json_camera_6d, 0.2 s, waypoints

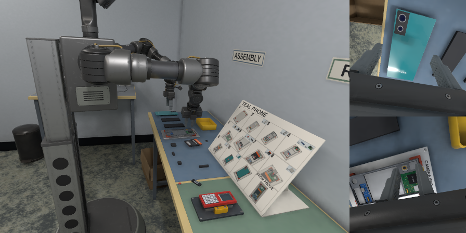R 85 48 1144, -11 76 64, 98 -2 19, 28. L -41 -76 1423, -5 94 35, 26 35 -90, 88. Base. Camera 500, 6 -93 -35
{"right": {"position": [0.085, 0.048, 1.144], "rotation": [-0.157, -0.652, 0.742, 0.981, -0.016, 0.194], "gripper": 0.028}, "left": {"position": [-0.041, -0.076, 1.423], "rotation": [0.964, -0.042, 0.261, 0.259, 0.348, -0.901], "gripper": 0.088}, "base": [0.000, 0.000, 0.000]}

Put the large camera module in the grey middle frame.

{"right": {"position": [0.100, 0.048, 1.128], "rotation": [0.012, -0.614, 0.789, 0.998, 0.051, 0.024], "gripper": 0.028}, "left": {"position": [-0.041, -0.076, 1.423], "rotation": [0.964, -0.042, 0.261, 0.259, 0.349, -0.901], "gripper": 0.088}, "base": [0.000, 0.000, 0.000]}
